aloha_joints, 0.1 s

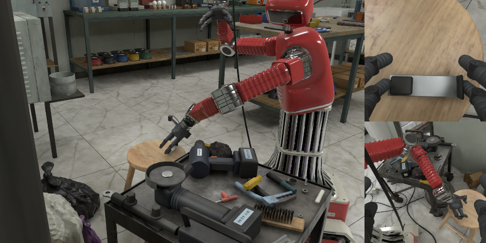R joints 95 33 -29 114 112 -81 92, 465 -32 1041, 0 89 -45, 99 -5 -12, 126, tips 18 -74 147, 18 74 147, -18 74 147, -18 -74 147. L joints 93 43 -111 100 -150 44 -15, 652 179 484, 57 -16 -81, -26 -97 1, 79, tips 18 48 146, 18 -48 147, -18 -52 146, -18 54 146. Torso joints 163. Camera 330 1660 1236, 16 -91 -38, -98 -18 1
[1.620, 0.742, -1.931, 1.750, -2.610, 0.771, -0.259, 0.63, 0.018, 0.048, 0.146, 0.018, -0.048, 0.147, -0.018, -0.052, 0.146, -0.018, 0.054, 0.146, 1.666, 0.582, -0.501, 1.981, 1.959, -1.406, 1.599, 1.00, 0.018, -0.074, 0.147, 0.018, 0.074, 0.147, -0.018, 0.074, 0.147, -0.018, -0.074, 0.147, 0.163]

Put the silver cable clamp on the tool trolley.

[1.652, 0.759, -1.926, 1.785, -2.572, 0.791, -0.279, 0.63, 0.018, 0.048, 0.146, 0.018, -0.048, 0.147, -0.018, -0.038, 0.146, -0.018, 0.039, 0.146, 1.665, 0.582, -0.500, 1.981, 1.959, -1.406, 1.599, 1.00, 0.018, -0.074, 0.147, 0.018, 0.074, 0.147, -0.018, 0.074, 0.147, -0.018, -0.074, 0.147, 0.163]
